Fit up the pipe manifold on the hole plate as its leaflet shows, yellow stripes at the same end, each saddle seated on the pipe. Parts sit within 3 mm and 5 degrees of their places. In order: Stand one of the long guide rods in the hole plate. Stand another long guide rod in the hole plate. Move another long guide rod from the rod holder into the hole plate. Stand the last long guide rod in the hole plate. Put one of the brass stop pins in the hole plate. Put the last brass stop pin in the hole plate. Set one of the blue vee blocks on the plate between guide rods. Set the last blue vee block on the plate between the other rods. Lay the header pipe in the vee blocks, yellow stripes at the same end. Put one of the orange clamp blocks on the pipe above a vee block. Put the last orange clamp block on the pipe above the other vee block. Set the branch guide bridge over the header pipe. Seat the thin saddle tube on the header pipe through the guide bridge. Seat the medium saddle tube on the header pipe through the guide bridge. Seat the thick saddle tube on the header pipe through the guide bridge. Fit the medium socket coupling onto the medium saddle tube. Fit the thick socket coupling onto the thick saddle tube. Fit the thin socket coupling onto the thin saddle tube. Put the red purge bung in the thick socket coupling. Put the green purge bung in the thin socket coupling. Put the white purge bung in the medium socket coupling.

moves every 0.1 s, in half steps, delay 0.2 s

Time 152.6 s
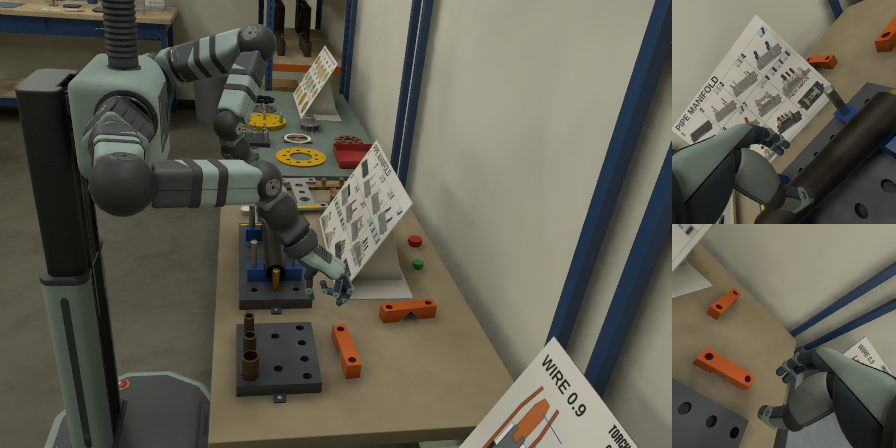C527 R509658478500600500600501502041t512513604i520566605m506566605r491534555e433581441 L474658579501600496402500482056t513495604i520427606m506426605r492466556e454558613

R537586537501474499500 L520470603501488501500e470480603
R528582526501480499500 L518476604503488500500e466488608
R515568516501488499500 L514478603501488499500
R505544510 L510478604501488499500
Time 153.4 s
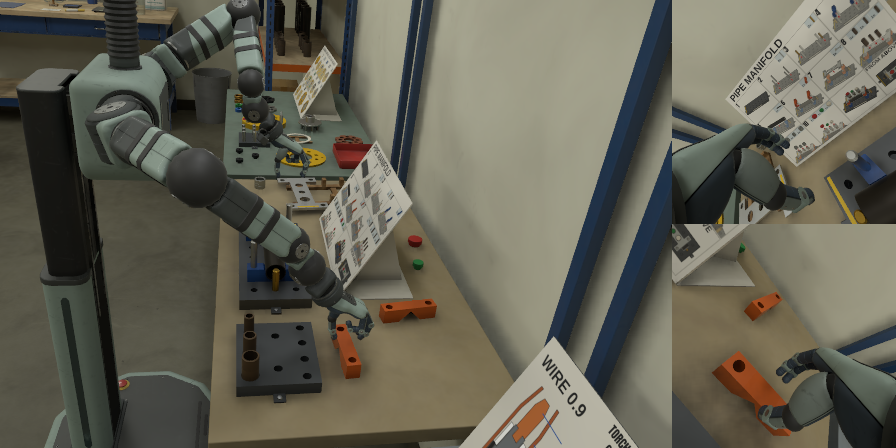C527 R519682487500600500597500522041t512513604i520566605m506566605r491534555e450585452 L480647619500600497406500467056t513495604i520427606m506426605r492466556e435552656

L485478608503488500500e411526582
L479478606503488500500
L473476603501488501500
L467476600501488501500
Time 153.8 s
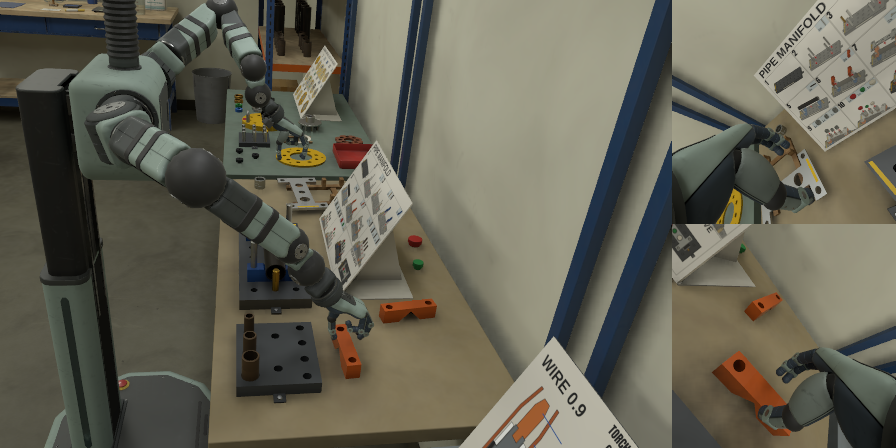C527 R519682487500600500597500523041t512513604i520566605m506566605r491534555e450585452 L478643641501600498409500459056t513495604i520427606m506426605r492466556e416557674

L462478601503488500500
L457478599503488500500
L457478597501488501500e415594536
L461482587501488501500e436602525
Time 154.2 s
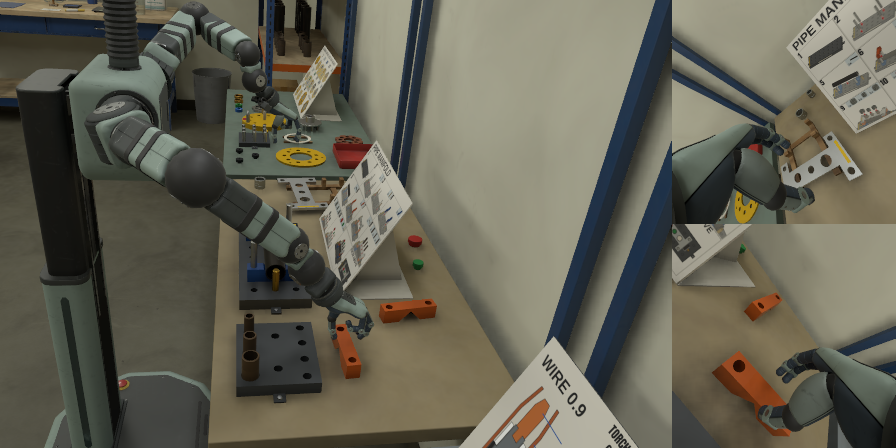C527 R519682487501600500597500522041t512513604i520566605m506566605r491534555e450585452 L471639662501600499413500452056t513495604i520427606m506426605r492466556e394569685

L468488571501490501500
L479490546
L490492520
R499500499
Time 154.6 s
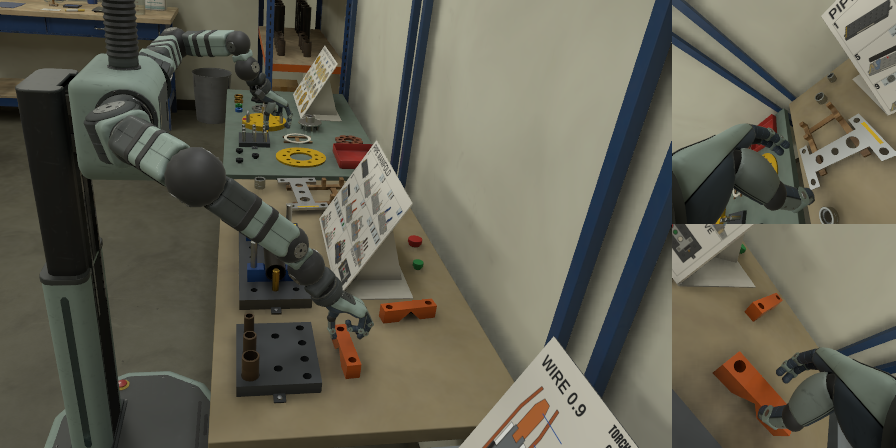C527 R519682487500600500597500522041t512513604i520566605m506566605r491534555e451585452 L464636678500600499416500445056t513495604i520427606m506426605r492466556e384587688

hold
hold
hold
hold
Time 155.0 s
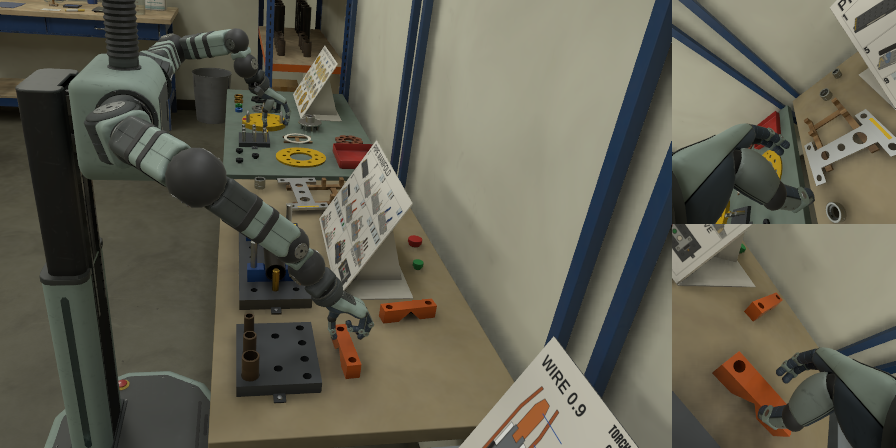C527 R519682487500600500597500522041t512513604i520566605m506566605r491534555e451585452 L463635679500600500416500445056t513495604i520427606m506426605r492466556e384588688

L499498499
hold
hold
hold
R499524499500498500500
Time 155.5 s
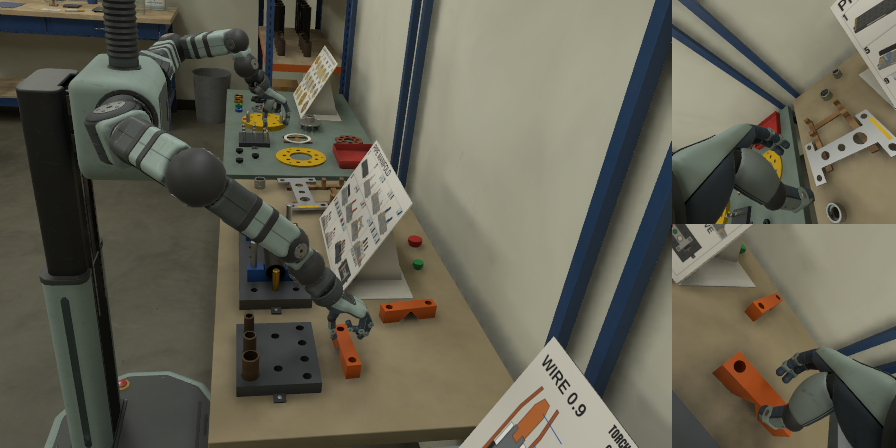C527 R519682487500600500597500522041t512513604i520566605m506566605r491534555e451585452 L464635679500600500416500445056t513495604i520427606m506426605r492466556e384587688

R500546500t500502500i500498500m500499500
R500540500501498501500t500505500i500495500m500495500
R500516500t500505500
R499504499t500505500i500495500m500495500
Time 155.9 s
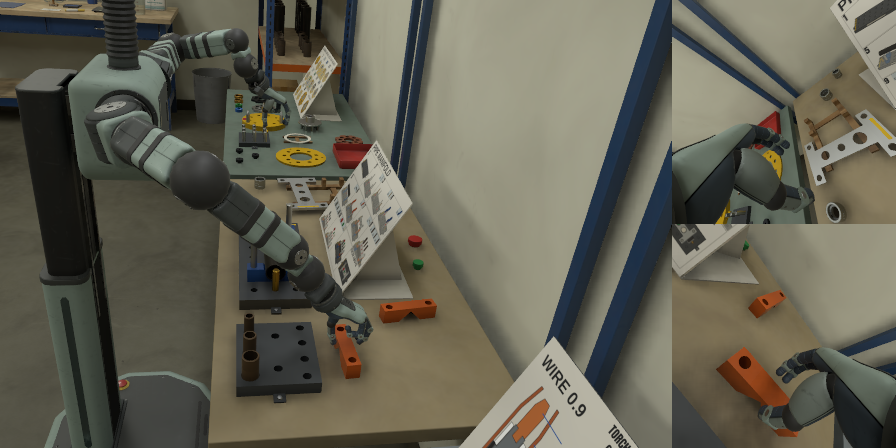C527 R519688487500600500597500523039t512513604i520565605m506565605r491534555e454589455 L464635679500600500416500445056t513495604i520427606m506426605r492466556e384587688

R496500499t500504500i500495500m500495500
Rt500504500i500495500m500495500 L496498499
Rt500504500i499500500m499500500
Rt501510498i499496499m499496499r500500499
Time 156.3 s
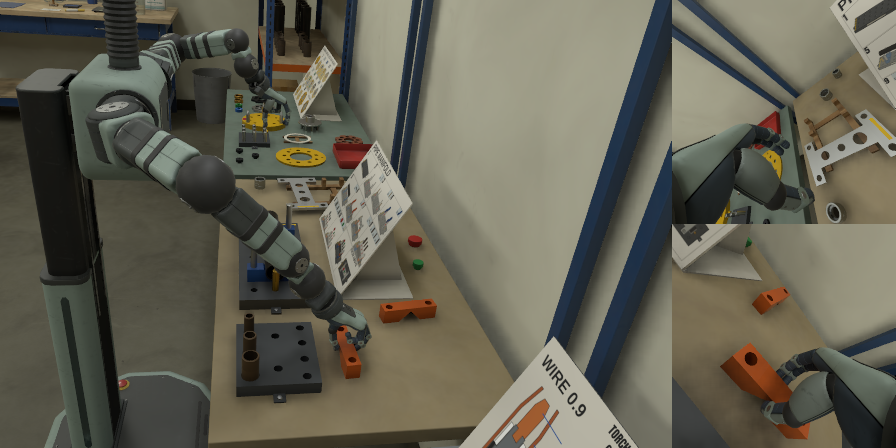C527 R519689487500600501597500524028t512518605i520559605m506559605r491534555e454589455 L464635679500600500416500445056t513495604i520427606m506426605r492466556e384587688

Rt502520494i499491497m499491496r500500498
Rt503527490i499486496m500487495r500500497
Rm500487495
Rt502527490i498485496m500486495r500500498
Rr500500498
R499490501r500500498
R497476500
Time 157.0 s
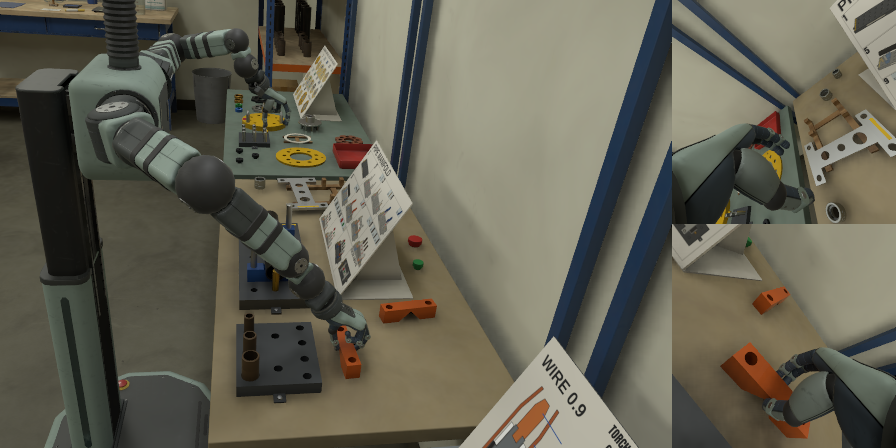C527 R519689487500600501597500524024t513521604i520558605m506558605r491534552e454589455 L464635679500600500416500445056t513495604i520427606m506426605r492466556e384587688

R492458509501492499500t503527490r500501498
R478442526500480500500
R466436545500470500500e472472480
R461442554500464500500r500501498
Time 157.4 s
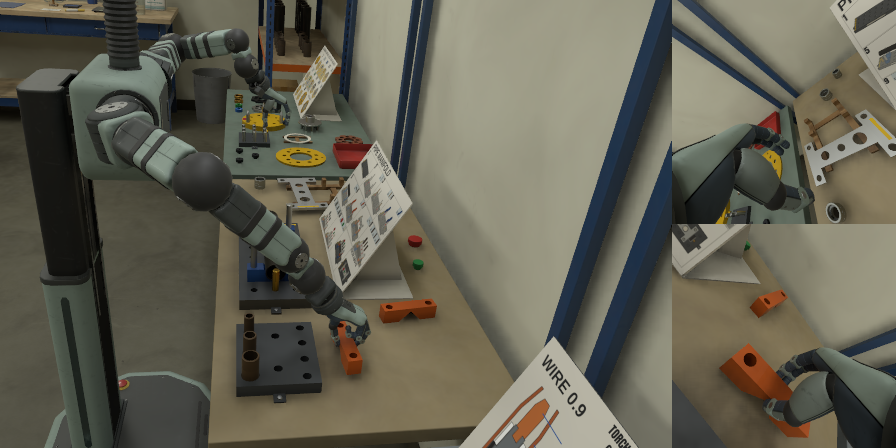C527 R518684488500600501596500527024t512521604i520558605m506558605r491534549e451585452 L464635679500600500416500445056t513495604i520427606m506426605r492466556e384587688

R460454555500460500500
R458460557499460501500
R458462557499460501500
R458462557500460500500
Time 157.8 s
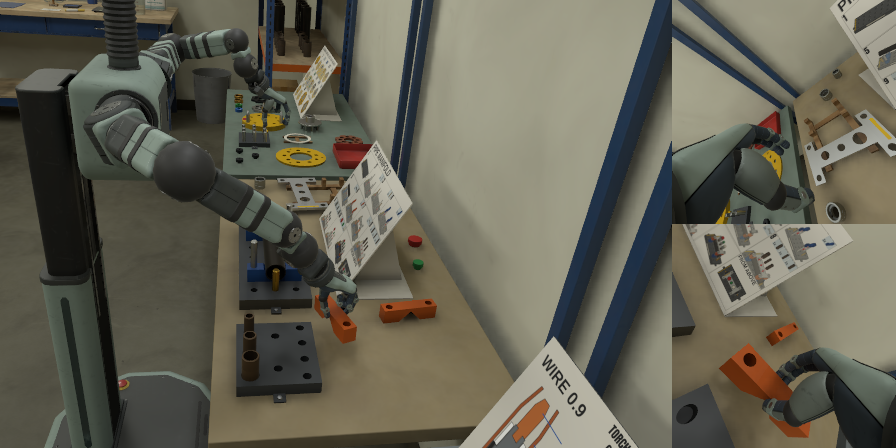C527 R510673499500600501586499552024t512521604i520558605m506558605r491536547e446581449 L463635679500600500416500445056t513495604i520427606m506426605r492466556e384587688

R457462558500460500500
R457462556500460500500
R458462557500460500500
R458462557500460500500e510482512
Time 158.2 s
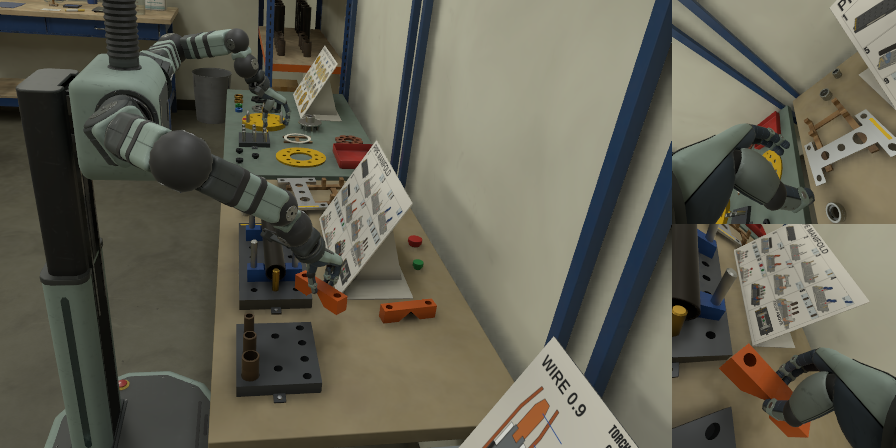C527 R502666511500600500567500574024t512521604i520558605m506558605r491536547e446576450 L464635679500600500416500445056t513495604i520427606m506426605r492466556e384587688

R458462557501460501500
R458462557501460501500
R458460557500460500500
R458460557500462500500
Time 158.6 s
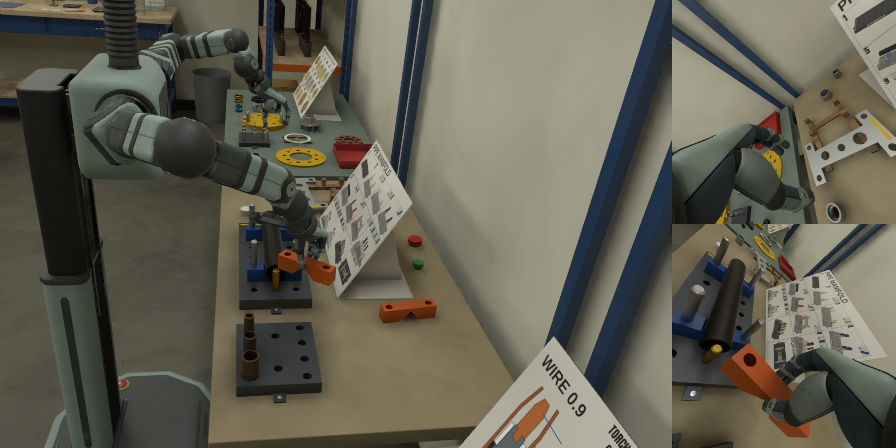C527 R492657524500600500540500592024t512521604i520558605m506558605r491536547e448572453 L464635679500600500416500445056t513495604i520427606m506426605r492466556e384587688

R458462557500462500500
R457462558500460500500
R457470556500460500500
R458478557500460500500
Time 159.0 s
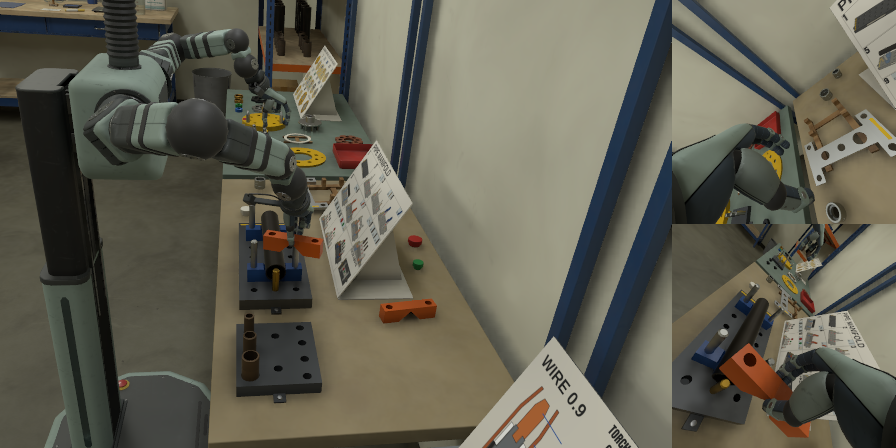C527 R485651535500600500516500599024t512521604i520558605m506558605r491536547e452565459 L464635679500600500416500445056t513495604i520427606m506426605r492466556e384587688

R464500548500466500500
R473526535500474500500
R484534518501486501500
R493518505
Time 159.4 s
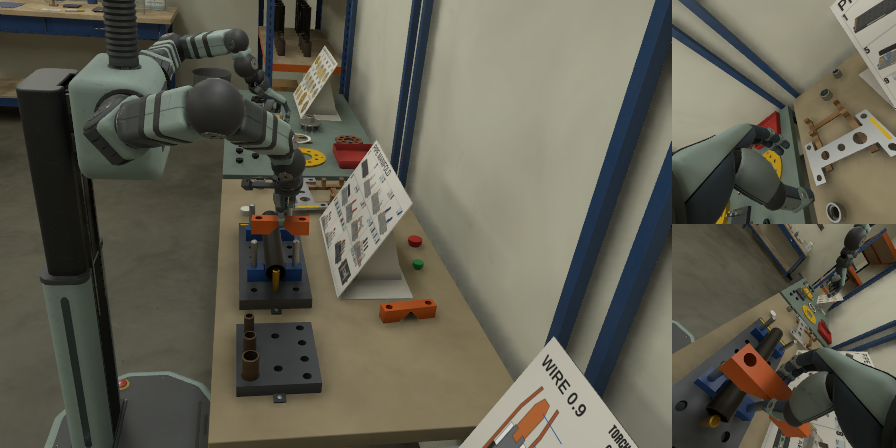C527 R476650546500600499488501599024t512521604i520558605m506558605r491536547e459562468 L463635680500600500416500445056t513495604i520427606m506426605r492466556e384587688

hold
R496498496
hold
hold
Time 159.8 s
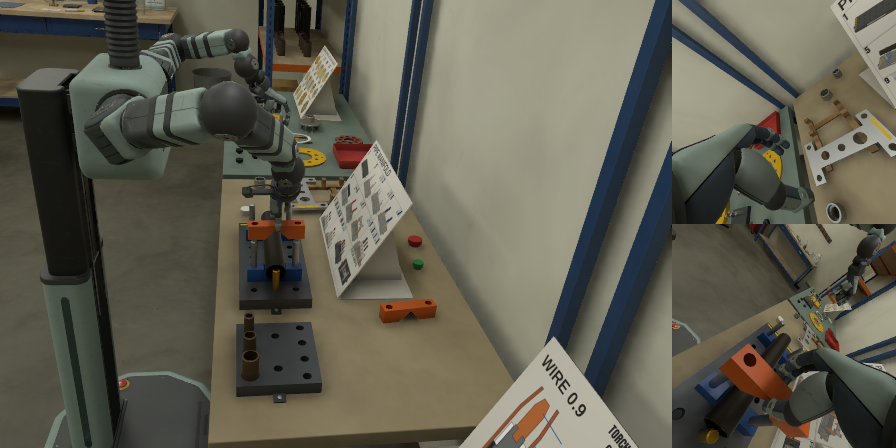C527 R475653547500600500486500599024t512521604i520558605m506558605r491536547e460564469 L464635679500600500416500445056t513495604i520427606m506426605r492466556e384587688

R500498500t504527490r500501500
R500500500
R499502499500502500500
R497506497
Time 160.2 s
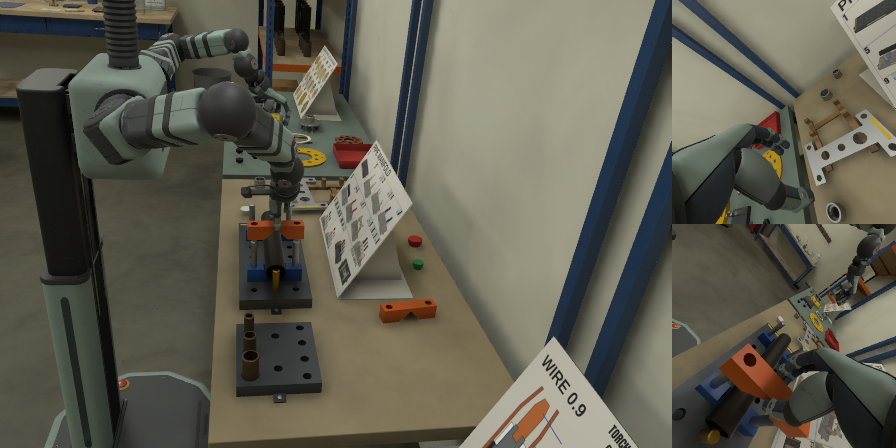C527 R476653547500600500486500599024t513521604i520558605m506558605r491536547e460564470 L464635679500600500416500445056t513495604i520427606m506426605r492466556e384587688

R497510497501502501500
R499514499
R500514497500500500500e507516501
R497520497
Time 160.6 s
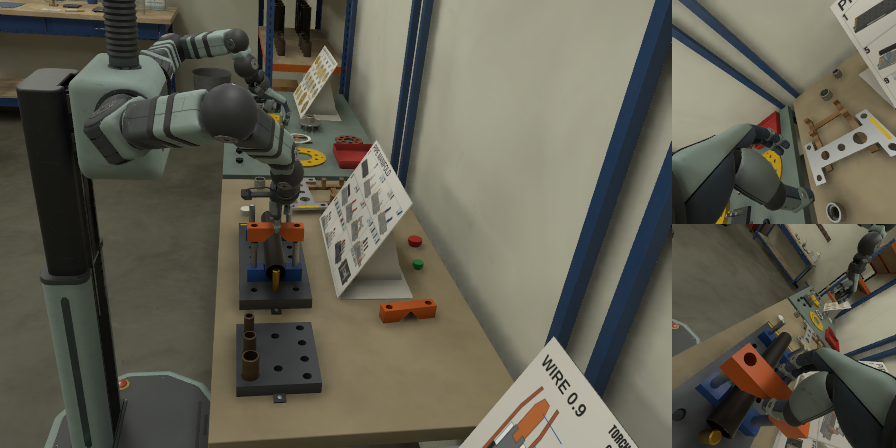C527 R475655547499600500487499599024t513521604i520558605m506558605r491536547e461566470 L463635679500600500416500445056t513495604i520427606m506426605r492466556e384587688

R497528497
R499538499
R499548499
R497546497
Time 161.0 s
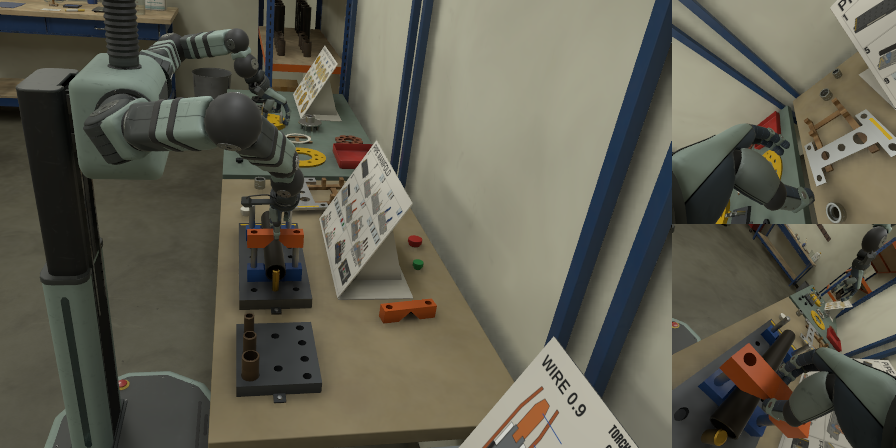C527 R476662547499600500487500599024t513521604i520558605m506558605r491536547e463570471 L464635679500600500416500445056t513495604i520427606m506426605r492466556e384587688

R497538497
R499524499
hold
hold
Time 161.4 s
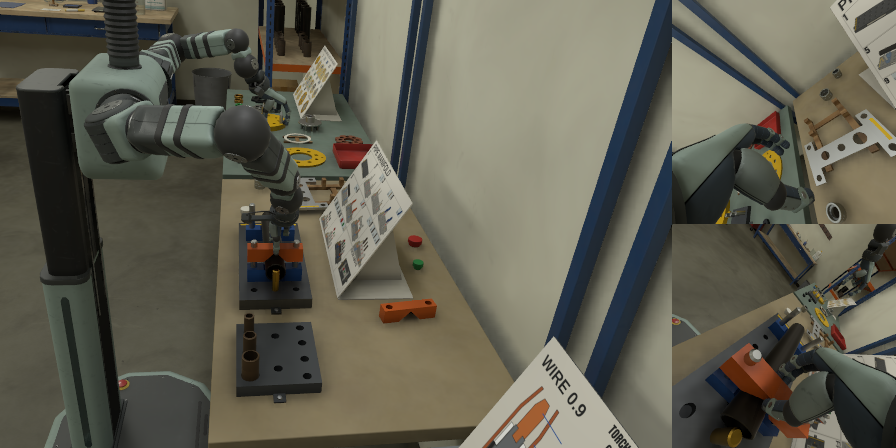C527 R475670547499600500487500599024t513521604i520558605m506558605r491536547e466575473 L464635679500600500416500445056t513495604i520427606m506426605r492466556e384587688

hold
hold
R499498499
hold
hold
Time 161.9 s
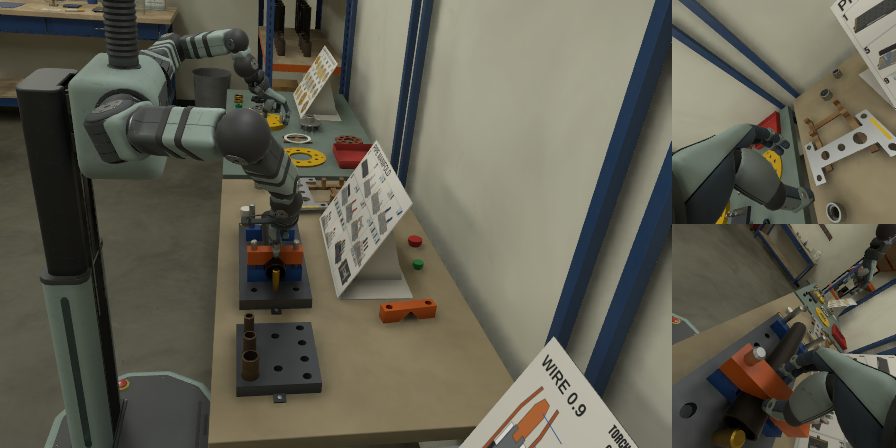C527 R476670547499600500487500599024t512521604i520557605m506558605r491536547e466575473 L464635679500600500416500445056t513495604i520427606m506426605r492466556e384587688

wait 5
Rt503520494i499490498m499490497
Rt501506499i500497499m500497499
Rt500499500i500501500m500501500
hold
Ri500501500m500501500
Rt500500499
Rt500497500i500503500m500503500
Rt500494500i500505500m500506500r500499503
Rt500495500m499505500r500498505
Rt500498500m499502500r500498506
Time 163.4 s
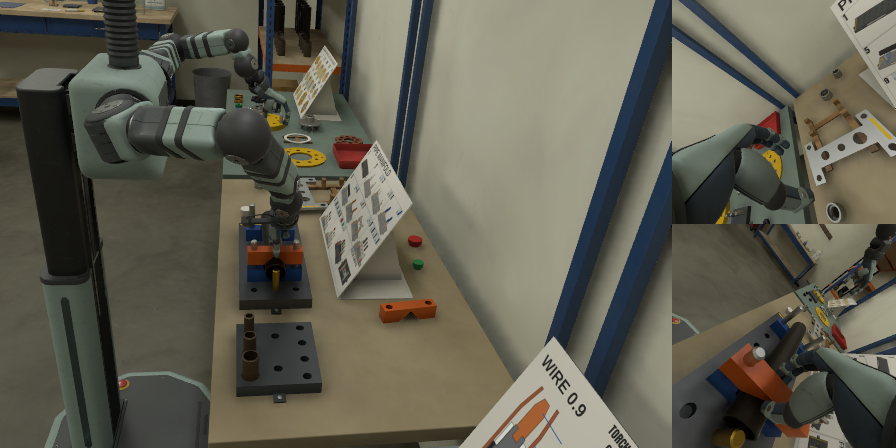C527 R476670547499600500487500599032t512517604i521561606m506561605r491536547e466575473 L464635679500600500416500445056t513495604i520427606m506426605r492466556e384587688

R499496499i499500500
R497486497m500499500r500499503
R497472497
R497456497t500501500
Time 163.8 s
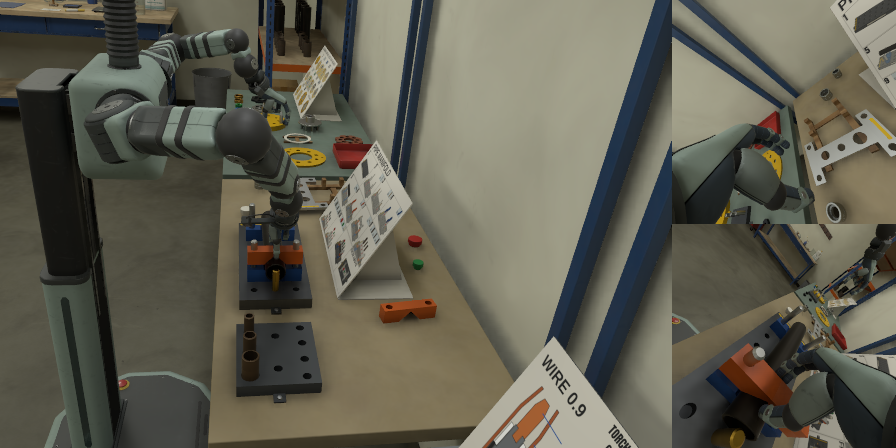C527 R476669547499600500487500599038t512514604i520564606m505565605r491534554e466574473 L464635679500600500416500445056t513495604i520427606m506426605r492466556e384587688

R501444499t500499500i500502500m500502500
R514438497500498500500
R528440493500496500500
R545448490500496500500r500500501
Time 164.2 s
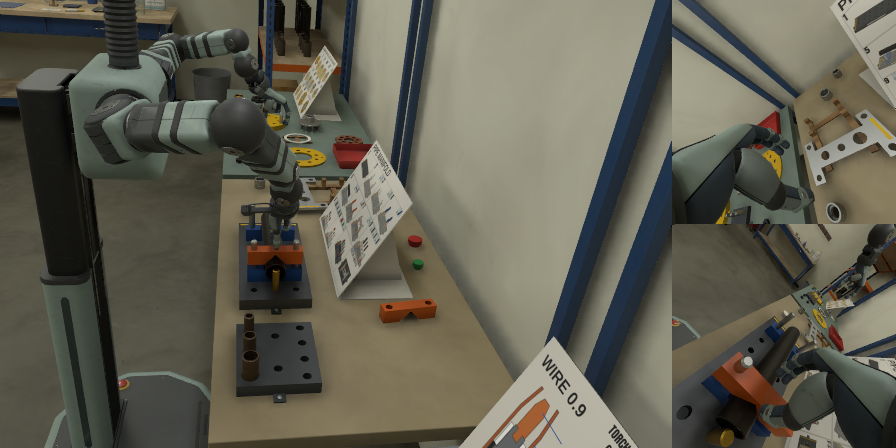C527 R476660547499600500487500599039t512514604i520565606m505565605r491533555e462567471 L463635679500600500416500445056t513495604i520427606m506426605r492466556e384587688

R553458486500494500500
R549468488
R535478491500496500500
R517488494
